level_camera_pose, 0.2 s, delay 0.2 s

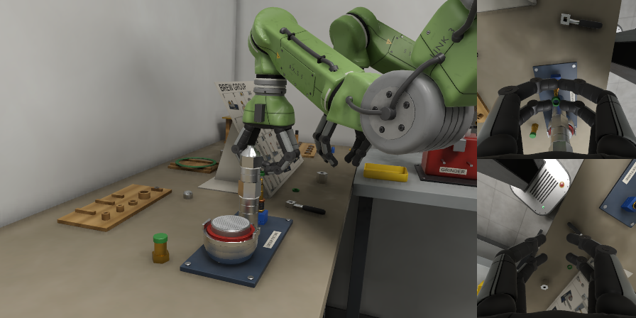R 223 166 764, 0 100 0, -99 0 -16, 31, tips 18 -23 146, 18 24 147, -18 24 147, -18 -24 147. L 58 185 690, 0 100 0, 89 0 -46, 0, tips 19 8 130, 18 -5 130, -18 -13 130, -18 12 130. Base. Camera 287, 1 22 97, 100 -3 0
R556542441500600500401500484031t500500500i500500500m500500500r500500500 L515546423500600500589500454000t500500500i500500500m500500500r500500500 B500500500

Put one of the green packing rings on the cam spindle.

L515549423500600500589500454000t500498500i500502499m500502499r500498499
